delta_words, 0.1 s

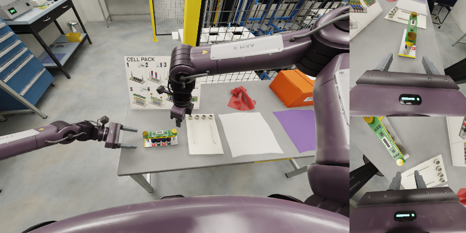R 26 469 332, 0 100 0, 37 0 93, 36. L -193 567 298, 87 48 10, 16 -8 -98, 82. Base. Head -6 53. Camera 623, 0 80 60, 100 0 0

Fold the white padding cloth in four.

R right 21 up 9 away 12 ccw 5 L left 6 up 14 away 3 tipnear 7 ccw 4 tipleft 2 close 3 B500500500
